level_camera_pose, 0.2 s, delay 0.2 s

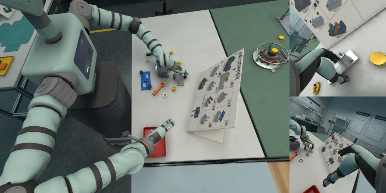R -5 628 173, 13 85 51, 87 -34 35, 81, tips 13 -10 103, 18 89 104, 3 90 105. L 138 842 561, 0 100 0, -100 0 -3, 54, tips 13 -6 104, 17 -73 105, 3 -72 105. Base. Camera 1714, -10 88 46, 99 12 0
R499657293513585551587466535081t500500500i500500500m500500500 L534711390500600500400500497054t500500500i500500500m500500500 B500500500

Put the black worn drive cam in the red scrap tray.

L534698390500600500400500496035t501489500i500507500m500503500
